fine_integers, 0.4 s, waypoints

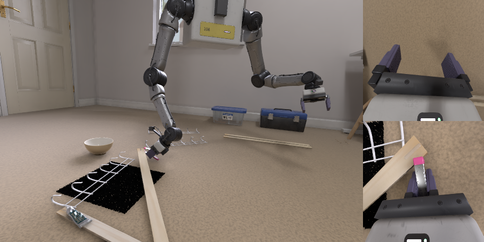R 152 -366 28, -36 -61 -71, -86 50 0, 15. L 378 446 312, 49 -20 -85, -67 -70 -22, 94. Base. Camera 1123 -494 412, -94 28 -20, 28 96 5
15213,-36641,2767,12044,-20902,4961,1515,37805,44564,31228,-27552,12018,-8565,9400,0,0,0

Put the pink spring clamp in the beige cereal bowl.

14946,-36913,2235,11979,-20736,4990,1415,37715,44702,31219,-27552,12018,-8554,9400,6,9,3
